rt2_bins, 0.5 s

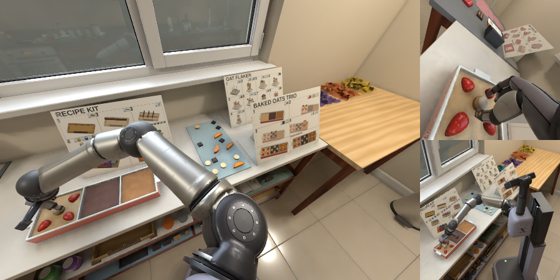R 647 -30 62, 0 0 -100, 96 27 0, 22, tips 13 16 105, 12 63 105, 5 37 62, -8 34 55. Base. Head -67 45. Camera 83 -76 574, 27 -65 -71, -92 -38 0

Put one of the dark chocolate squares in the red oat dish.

0 99 105 154 129 128 101 186 128 128 128 128 128 128 128 128 128 128 128 128 128 128 128 128 128
